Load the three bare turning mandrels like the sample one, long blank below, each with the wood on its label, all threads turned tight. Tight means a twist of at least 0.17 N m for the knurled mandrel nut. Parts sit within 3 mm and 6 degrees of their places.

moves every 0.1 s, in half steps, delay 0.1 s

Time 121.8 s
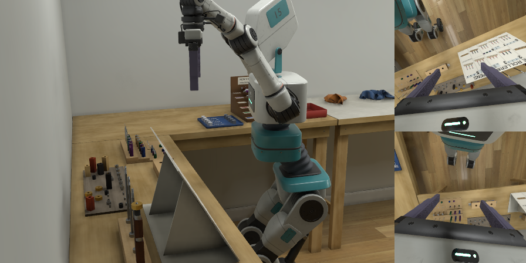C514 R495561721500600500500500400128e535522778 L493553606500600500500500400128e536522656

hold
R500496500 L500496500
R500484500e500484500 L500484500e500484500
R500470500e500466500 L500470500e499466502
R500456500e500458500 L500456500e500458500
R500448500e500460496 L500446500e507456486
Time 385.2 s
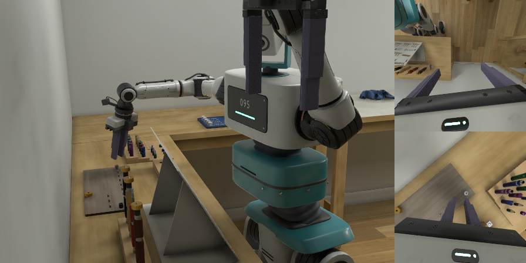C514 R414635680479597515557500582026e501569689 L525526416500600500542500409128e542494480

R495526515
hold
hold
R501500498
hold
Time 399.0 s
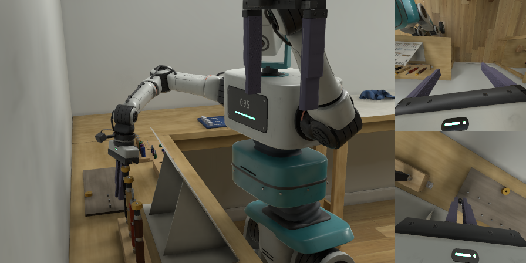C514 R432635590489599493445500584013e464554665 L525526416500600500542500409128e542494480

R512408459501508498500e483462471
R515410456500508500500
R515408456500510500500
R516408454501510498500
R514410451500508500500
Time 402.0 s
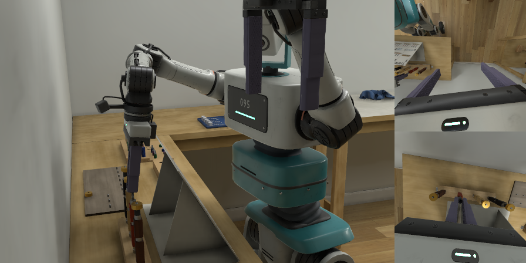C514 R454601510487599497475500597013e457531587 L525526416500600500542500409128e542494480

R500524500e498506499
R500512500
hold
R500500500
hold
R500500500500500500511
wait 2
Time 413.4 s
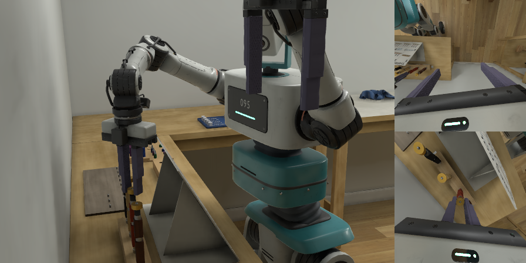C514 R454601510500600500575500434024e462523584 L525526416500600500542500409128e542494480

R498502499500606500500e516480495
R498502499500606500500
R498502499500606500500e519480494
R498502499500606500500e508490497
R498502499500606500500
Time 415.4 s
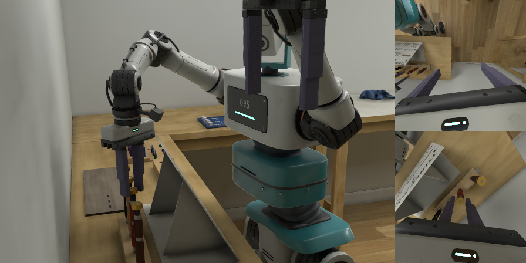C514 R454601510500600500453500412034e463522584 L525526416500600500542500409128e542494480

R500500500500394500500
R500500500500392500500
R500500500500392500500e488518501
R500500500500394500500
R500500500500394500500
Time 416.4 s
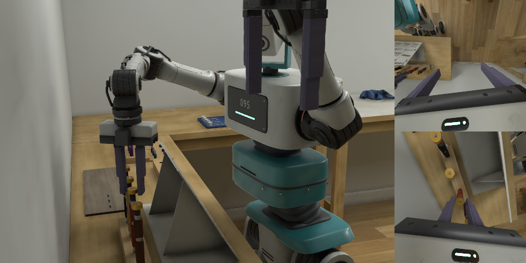C514 R454601510500600500600500496034e457532585 L525526415500600500542500409128e542494480

R500500500500392500500
R500500500500392500500e495512502
R499500502500394500500
R500500500500394500500
R500502500500392500500e496512498
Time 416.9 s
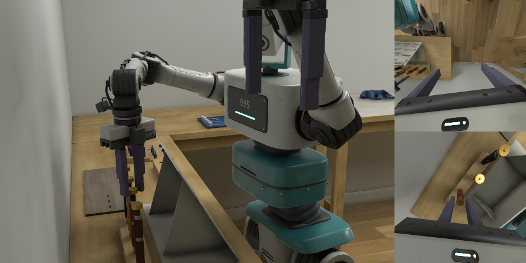C514 R454601510500600500556500583034e456537585 L525526416500600500542500409128e542494480

R500500500500392500500
R500498500500394500500
R500500500500394500500e497510501
R500502500500392500500
R500500500500392500500
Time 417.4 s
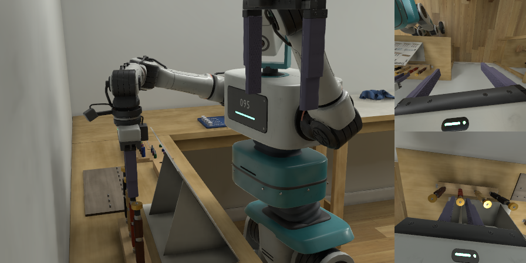C514 R454601510500600500459500591034e455540585 L525526416500600500542500409128e542494480

R500500500500392500500e497508501
R500500500500394500500
R500500500500400500466
R500500500500434500500
R500500500500472500500
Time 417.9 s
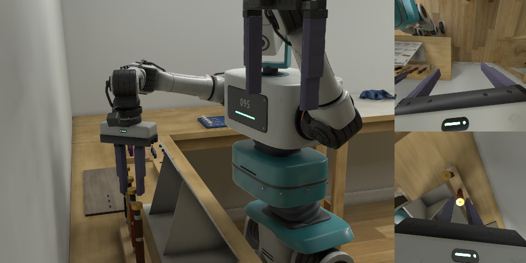C514 R454601510500600500404500527034e454543584 L525526416500600500542500409128e542494480

hold
hold
R500500500500500500500
hold
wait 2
R500500500500546500500e503488504
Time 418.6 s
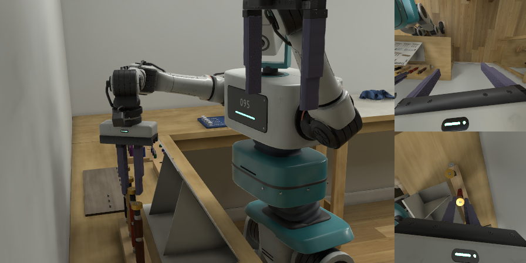C514 R454601510500600500403500523024e454543584 L525526416500600500542500409128e542494480

R500500500500590500500
R500500500500606500500
R500500500500608500500e503488504
R500500500500608500500
R500500500500608500500
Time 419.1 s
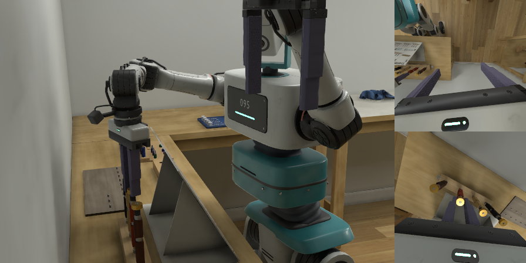C514 R454601510500600500462500592024e455540585 L525526416500600500542500409128e542494480

R500500500500608500500e503488504
R500500500500608500500
R500500500500608500500e504486500
R500500500500608500500
R500500500500608500500
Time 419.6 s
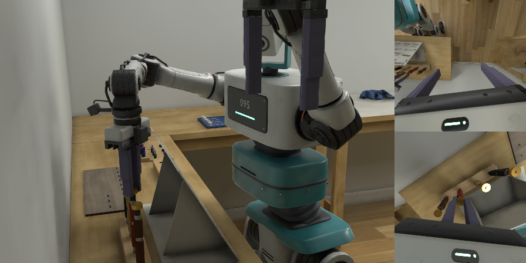C514 R454601510500600500559500581024e456537585 L525526416500600500542500409128e542495480

R500500500500608500500e505482498
R498500499502608501500
R498500499502608501500
R498500499500608500500e507484499
R498500499499608502500
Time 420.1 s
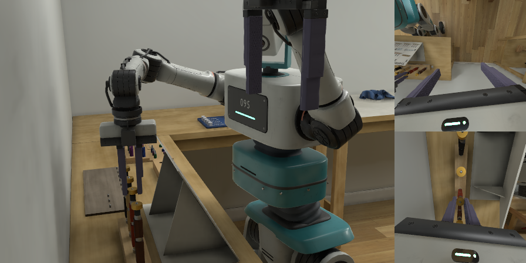C514 R454601510500600500600500493024e457533585 L525526416500600500542500409128e542494480

R498500499499608502500
R498500499500608500500e510480498
R498500499500608500500
R498500499500608500500
R498500499500608500500e511480496
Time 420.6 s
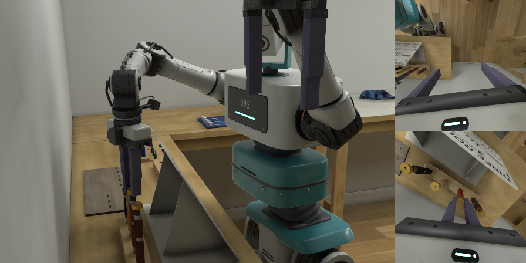C514 R454601510500600500546500411024e459528585 L525526416500600500542500409128e542494480

R498500499500608500500
R498500499502608501500e516478495
R498500499502608501500
R498500499501608503500
R498500499499606502500e517476493
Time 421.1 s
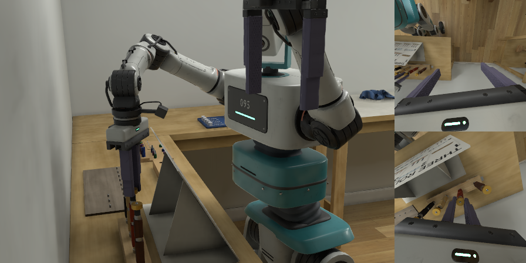C514 R454601510500600500448500414024e463523584 L525526416500600500542500409128e542494480

R498500499500606500500
R498500499500600500511
R498500499500564500500e514484494
hold
hold
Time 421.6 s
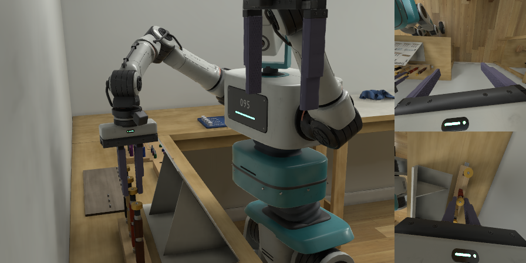C514 R454601510500600500406500466025e467518582 L525526416500600500542500409128e542494480

hold
hold
R502500501500492500500
R502500501500456500500
R500500500500416500500
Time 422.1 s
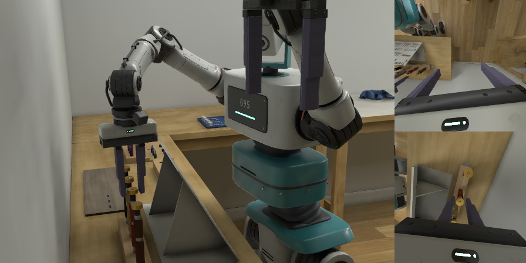C514 R454601510500600500412500453035e466519583 L525526416500600500542500409128e542494480

R500500500500396500500e484520505
R500500500500392500500
R500500500500392500500
R499502502500394500500e487518503
R500502500500394500500
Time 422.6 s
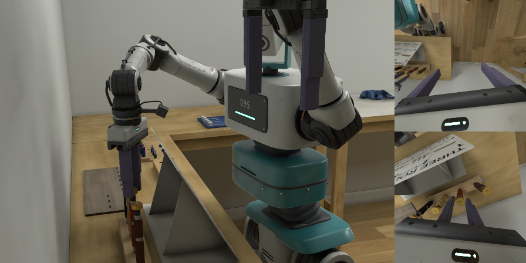C514 R454602510500600500491500400035e461525584 L525526416500600500542500409128e542494480

R500500500500392500500
R500500500500392500500e490518502
R500500500500394500500
R500500500500394500500
R500500500500392500500e493514501
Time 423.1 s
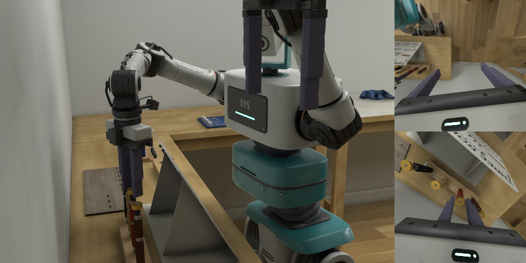C514 R454601510500600500580500440035e458531585 L525526416500600500542500409128e542494480

R500500500500392500500
R500500500500394500500
R500502500499394502500e494514499
R500500500499392502500
R500498500500392500500
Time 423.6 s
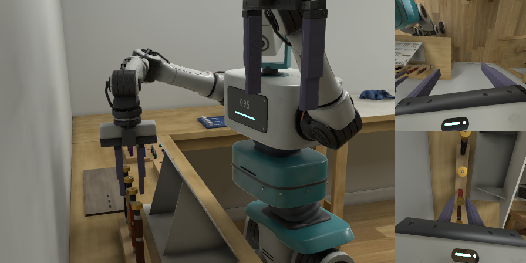C514 R454601510500600500593500536035e456535585 L525526416500600500542500409128e542494480

R500500500500394500500e496512500
R500500500500394500500
R500500500500392500500
R500502500500392500500e496512498
R498500499500394500500
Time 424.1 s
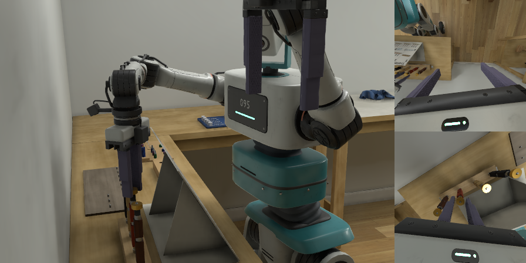C514 R454601510500600500519500598035e455539585 L525526416500600500542500409128e542494480

R500500500500394500500e498508499
R500500500500392500500
R500500500499392502500
R500500500500392500500e498508499
R500500500500392500500
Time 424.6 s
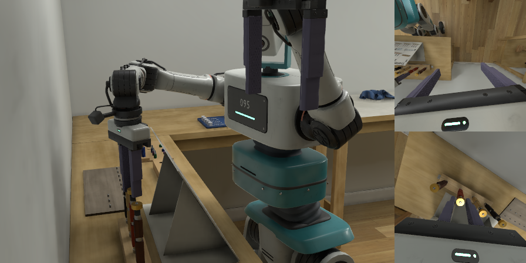C514 R454601510500600500427500568035e455541585 L525526416500600500542500409128e542494480

R500500500500400500465
R500502500500436500500
R500500500500472500500e501496498
hold
hold
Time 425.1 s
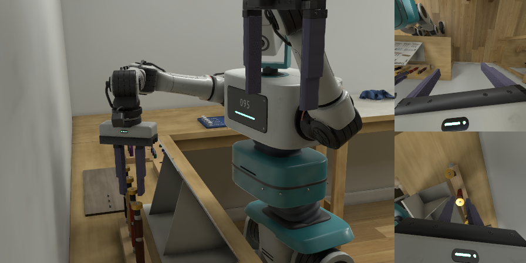C514 R454601510500600500403500523024e454542584 L525526416500600500542500409128e542494480

hold
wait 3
R500500500500546500500
R500500500500590500500
R500500500500606500500e503488504
R500500500500608500500
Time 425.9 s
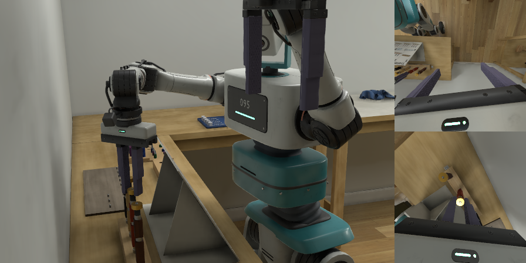C514 R454601510500600500421500562024e455541585 L525526416500600500542500409128e542494480

R500500500500608500500
R500500500500608500500e503488504
R500500500500608500500
R500502500500608500500e504486502
R500500500500608500500
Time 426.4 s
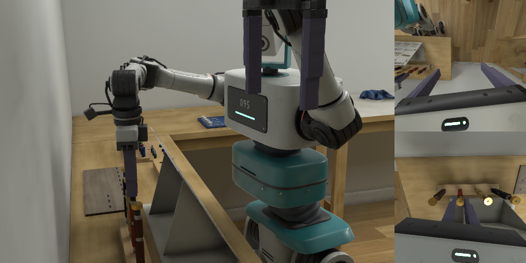C514 R454601510500600500512500599024e455538585 L525526416500600500542500409128e542494480

R501500498500608500500
R501500498500608500500e505484498
R501500498500608500500
R501502498500608500500
R499502497500608500500e508482497
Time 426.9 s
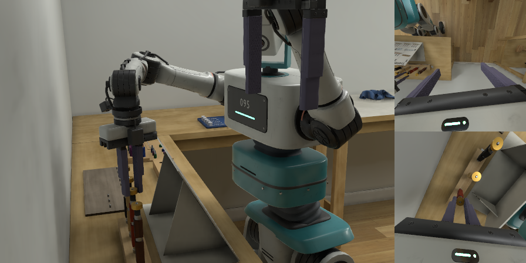C514 R454601510500600500591500542024e456535585 L525526416500600500542500409128e542494480

R499500497500608500500
R499500497500608500500
R499500497500608500500e508484497
R499500497500608500500
R499500497500608500500
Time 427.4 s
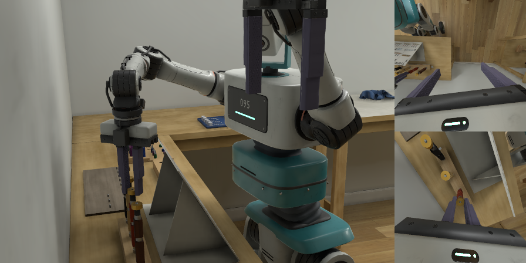C514 R454602510500600500583500445024e458530585 L525526416500600500542500409128e542494480

R498500499500608500500e511480496
R498500499500608500500
R498500499500608500500e512480495
R498500499500608500500
R498500499500608500500e514478494
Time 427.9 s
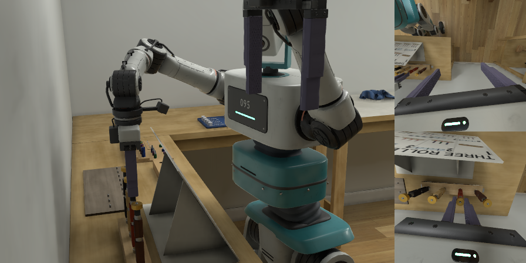C514 R454602510500600500497500400024e461525584 L525526416500600500542500409128e542494480

R498500499500608500500
R498500499502608501500
R498500499502608501500e520478492
R498500499500600500511
R498500499500562500500
